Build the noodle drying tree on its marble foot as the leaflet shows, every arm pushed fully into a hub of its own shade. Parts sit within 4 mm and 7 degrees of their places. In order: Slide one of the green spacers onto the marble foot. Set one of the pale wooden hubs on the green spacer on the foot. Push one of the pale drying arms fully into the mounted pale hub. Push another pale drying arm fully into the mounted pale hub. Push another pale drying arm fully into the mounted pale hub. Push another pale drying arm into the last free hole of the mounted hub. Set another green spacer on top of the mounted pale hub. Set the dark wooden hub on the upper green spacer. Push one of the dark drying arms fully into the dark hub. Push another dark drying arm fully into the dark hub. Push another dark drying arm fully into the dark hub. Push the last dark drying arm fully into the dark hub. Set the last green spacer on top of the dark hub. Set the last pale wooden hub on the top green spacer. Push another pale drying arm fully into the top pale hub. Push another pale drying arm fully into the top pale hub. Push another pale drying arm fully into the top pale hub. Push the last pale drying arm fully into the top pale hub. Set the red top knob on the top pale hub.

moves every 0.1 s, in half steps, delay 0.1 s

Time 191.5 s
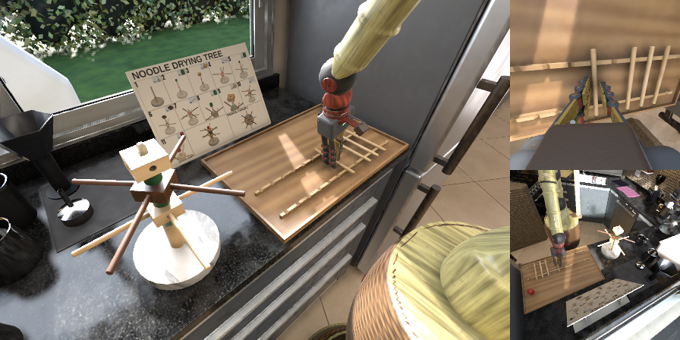C542 R557628402518597514575477562015e571476337

hold
hold
hold
hold
hold
R501474499
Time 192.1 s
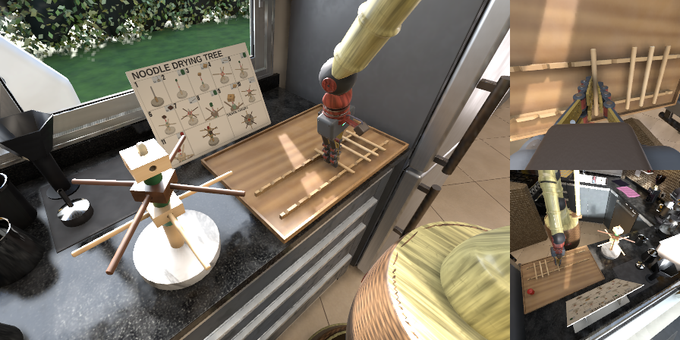C542 R557628402518597514575477562008e571476337

R500448497
R490422487501504501500
R477412472499510501500
R451414450497518503500
R428426431497524503500
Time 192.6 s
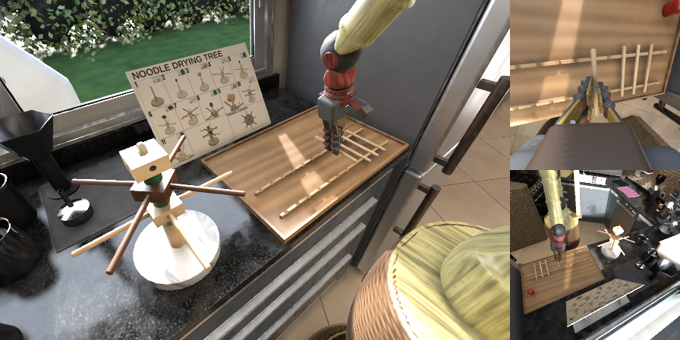C542 R553612398517597514578478558008e575469327

R412436418497530503500
R408438414496532504500
R409438413494532506500
R409438413494532506500
R411438411496532507500
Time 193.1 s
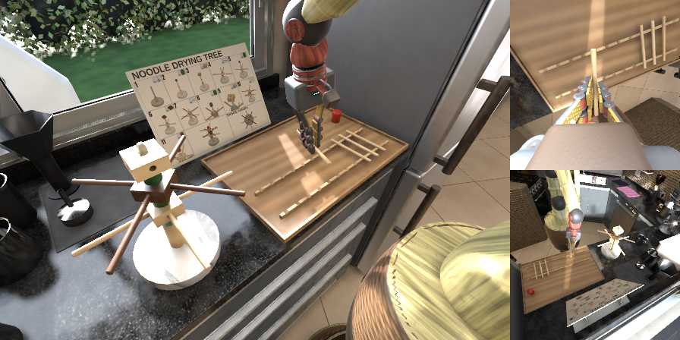C542 R531595377518598508591481535008e575463312

R409438413496532507500
R409436413496532507500
R409438413496532507500
R409438413497532506500
R409438413497532506500
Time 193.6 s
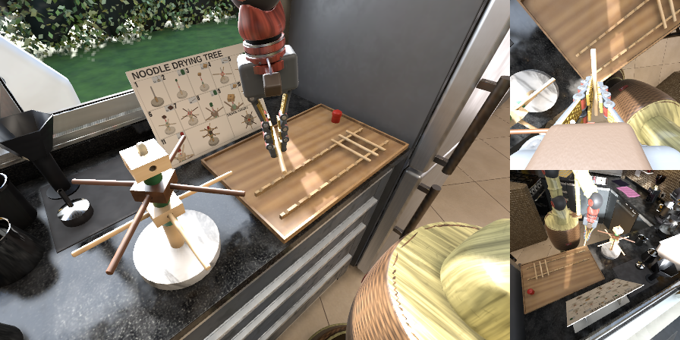C542 R507580354514599503599486508008e574460304

R409438413497532506500
R409438413499532507500
R411438414499532507500
R409438413499532507500
R409438413499534507500
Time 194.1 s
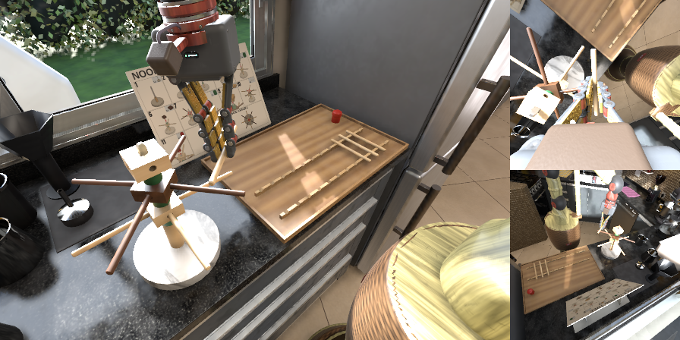C542 R483564331510599499598490480008e570459300

R408440414500534506500
R404446415500534506500
R397456420500536506500
R388474431502538507500
R383496446502540507500
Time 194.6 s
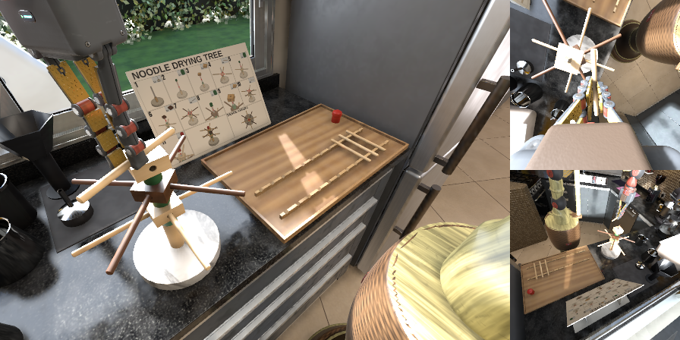C542 R457550309506600498587494451008e557461297

R388530467502538507500
R398554491502536507500
R422564511502530507500
R448558522503522506500
R479542527503516506500
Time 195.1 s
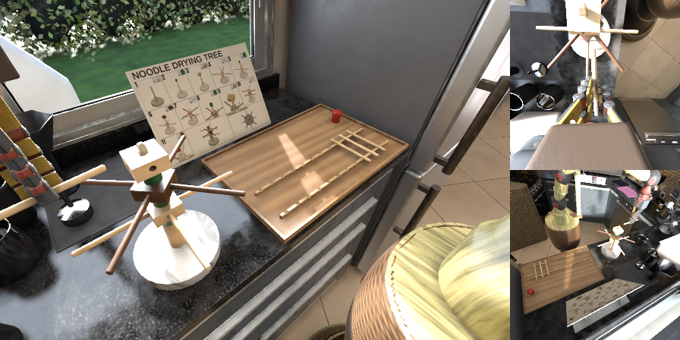C542 R430561305502600499568498427008e535471296

R499526527501510504500
R515510525500506503500
R520504522
R516500512
R507500504
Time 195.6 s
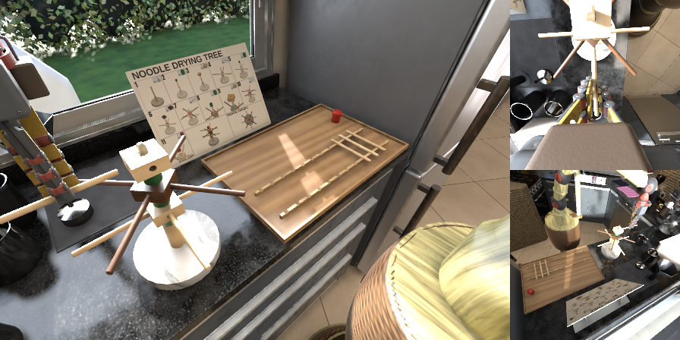C542 R431567312499600499563500422008e534473299

hold
hold
hold
hold
R506494500
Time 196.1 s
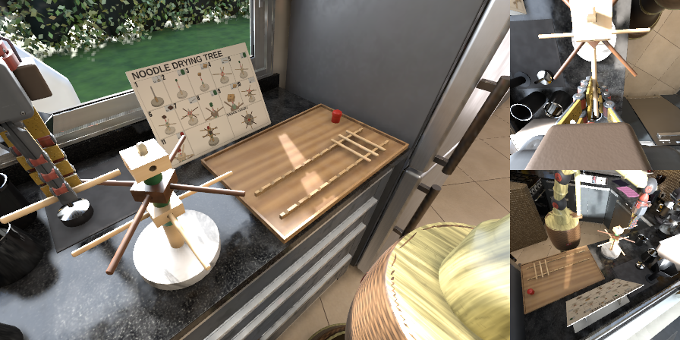C542 R431567312500600500563500422008e533473299

R508494500
hold
hold
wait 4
R504496501
R507496504
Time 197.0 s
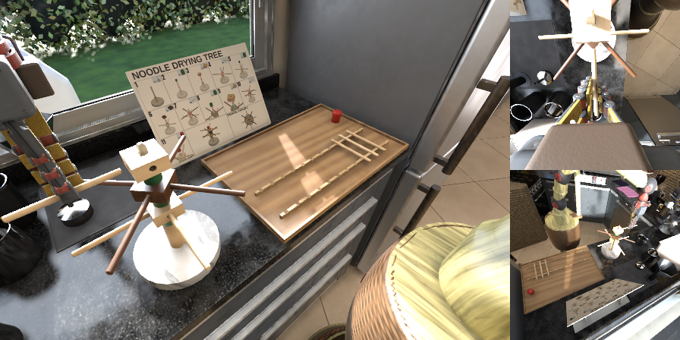C542 R432567312500600500563500422008e534472299

R511496505
R513496507
R511494505
R510496504
R509496503
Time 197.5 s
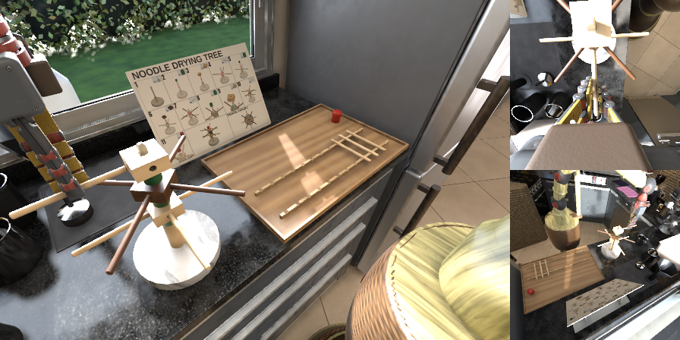C542 R433566313500600500563500422008e535472299

R509496503
R510496504
R513496507
R514496508
R513496507
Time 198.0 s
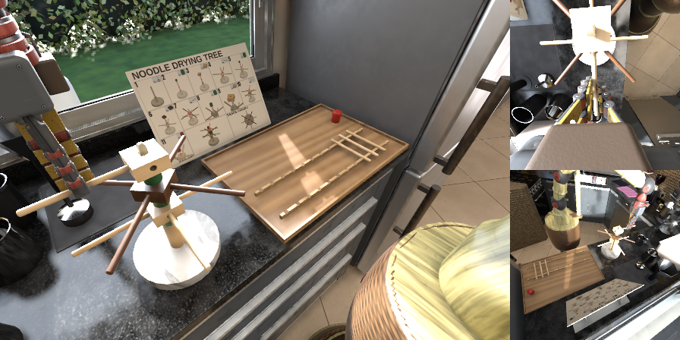C542 R435567314500600500563500422008e537471300

R511496505
R510496504
R510496504
R509496503
R506496503
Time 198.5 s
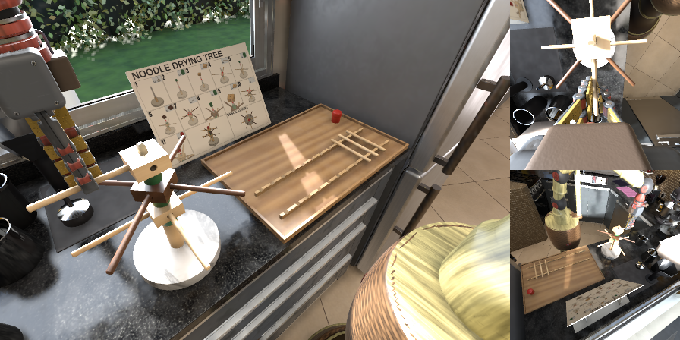C542 R437567316500600500563500422008e538470300

hold
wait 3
R506496500
hold
R507496501
hold
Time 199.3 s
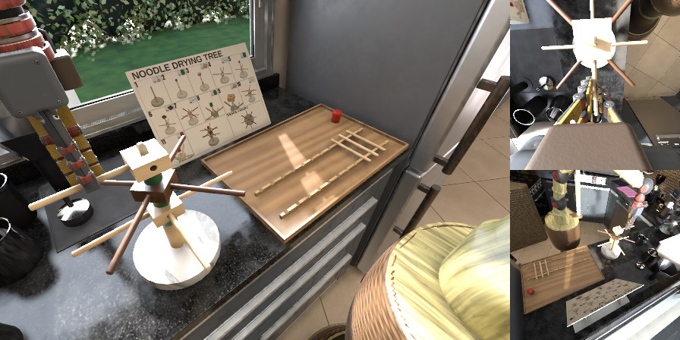C542 R437566316499600500563500423008e539470300

hold
R507496501501500499500
hold
hold
R504496499500500500500
hold
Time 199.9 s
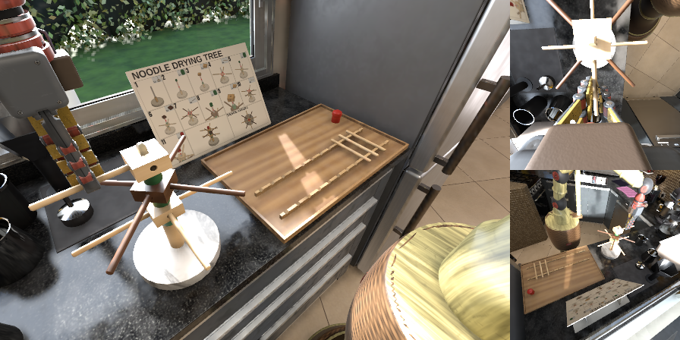C542 R437566316500600500563500423008e539470300

hold
hold
R504496499500500500500
hold
hold
hold
R503496500500500500513
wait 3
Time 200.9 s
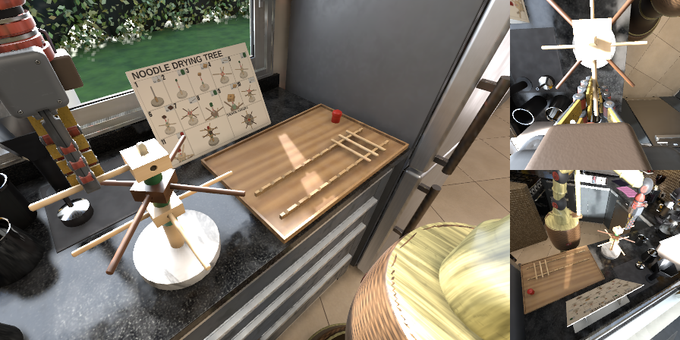C542 R437566316500600500564500423008e539470300

hold
hold
hold
hold
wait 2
R506474500
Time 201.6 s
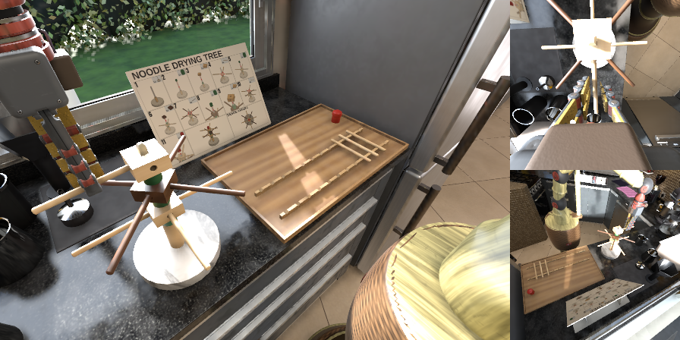C542 R437566316500600500564500423022e538470300

R509448503
R519430510500498500500
R533428521501492499506
R559438540500484497500
R586452558497476497500
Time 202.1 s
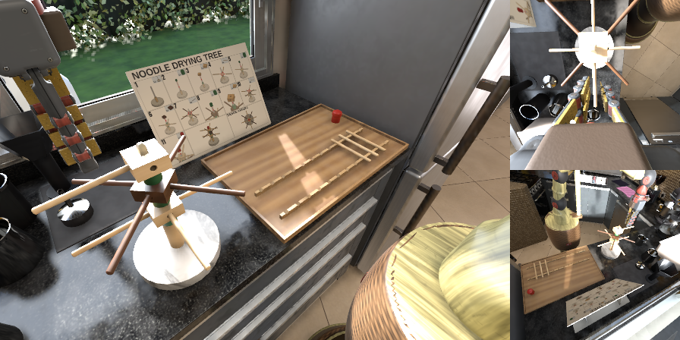C542 R440555318500600500566500425022e543467300

R606464572496468496500
R613470579497464494500
R615484580497464494500
R615500577498464493500
R615516577498464493500
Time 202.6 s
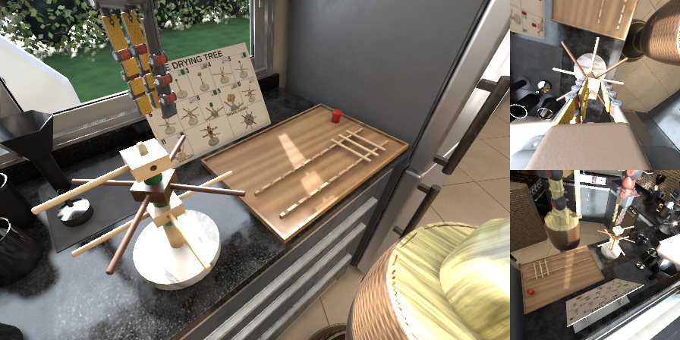C542 R466546337502600497584496446028e562460303

R615530577498464493500
R612544577500464492500
R609554574500464492500
R605562573501466493500
R603566572501466493500
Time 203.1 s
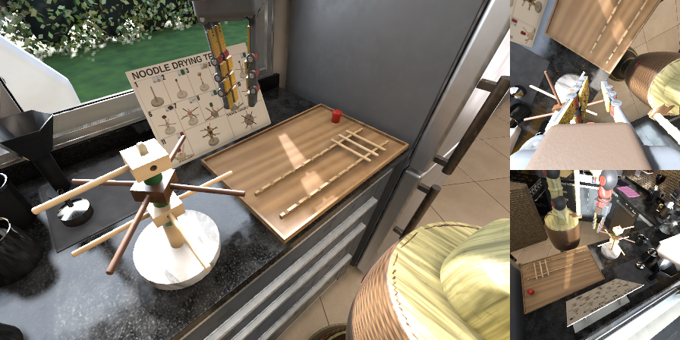C542 R494555357508600497597491475028e573458304

R603568569501466493500
R602568570501466493500
R603568572503466494500
R603570572503466494500
R603570572503466494500
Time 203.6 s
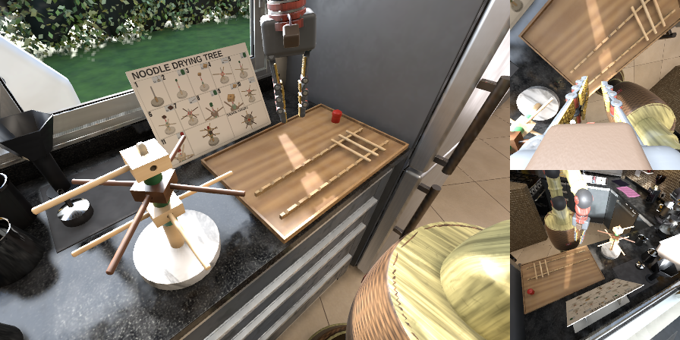C542 R520573376513599500599487505028e577459308

R602570570501466493500
R602568570504466493500
R603570569504466493500
R602568570506466494500
R602570570504466496500
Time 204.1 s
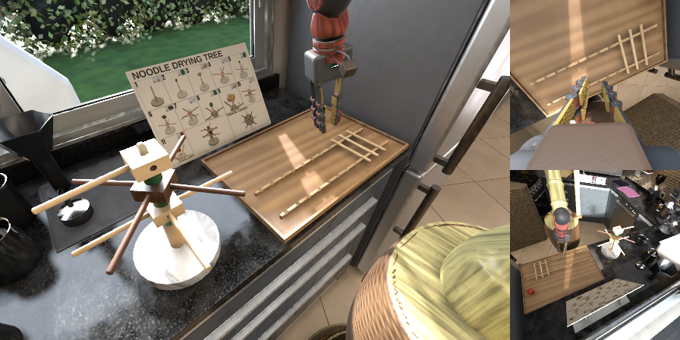C542 R546592395516598506592483535028e578463317

R597568569504466496500
R592568563506468494500
R572564550506476494500
R550558534504482496500
R529550519
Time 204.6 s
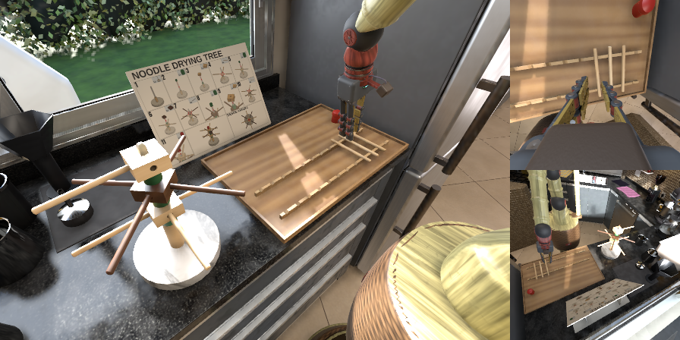C542 R570610412517598512579479558028e581469332

R514540508503494497500
R504524501
R500506500
R499498499501500501500
hold
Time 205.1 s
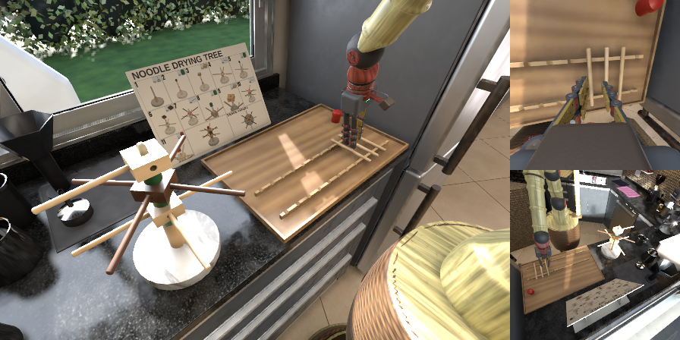C542 R574619415518597514575477562028e580473338

R501496499
R501498499
R499512499
R497526497
R497532497
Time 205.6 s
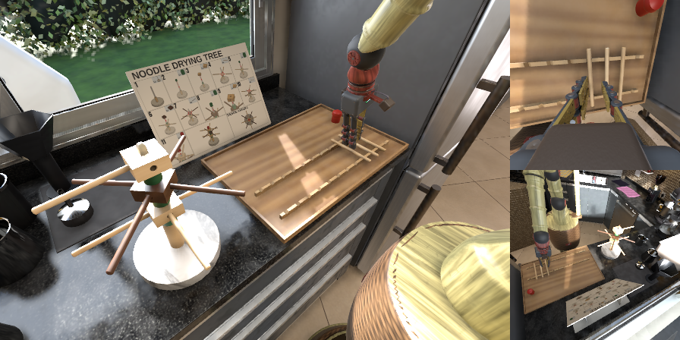C542 R574620415517597515575477562028e580474339

R499530499
R499524499
R500518497
hold
hold
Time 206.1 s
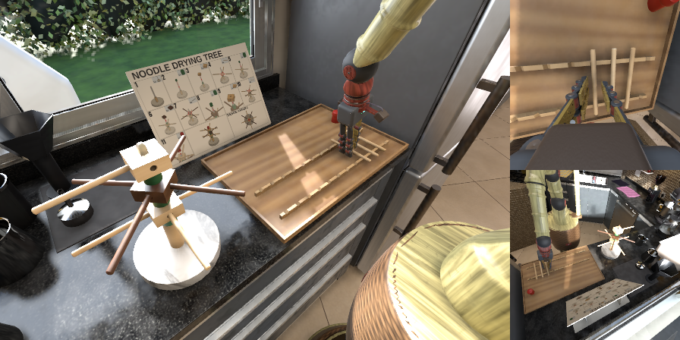C542 R573628415517597514575477562028e579478344

hold
R501498499500500500472
R501498499
hold
hold
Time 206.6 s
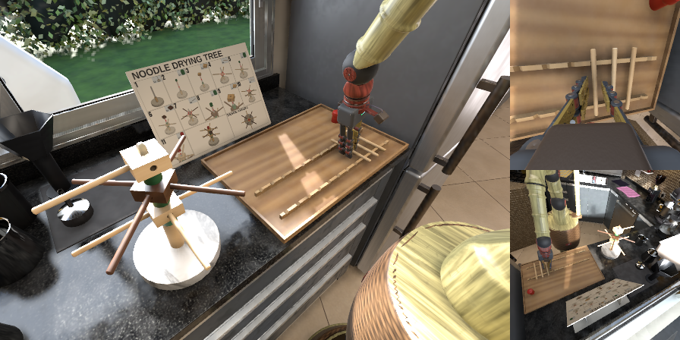C542 R573628415517597514575477562027e579478344

hold
hold
hold
hold
hold
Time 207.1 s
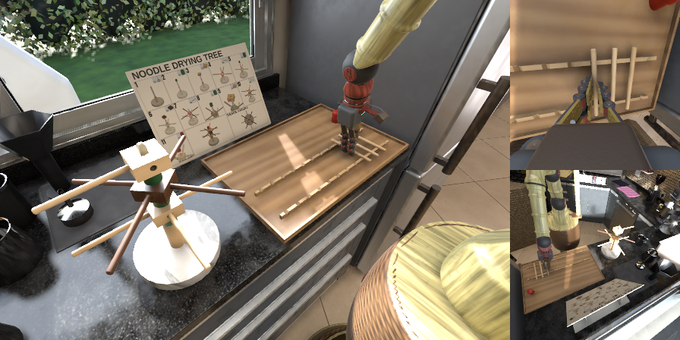C542 R573628415517597514575477562009e579478344

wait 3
R497498497
R496498496
hold
hold
R499476496
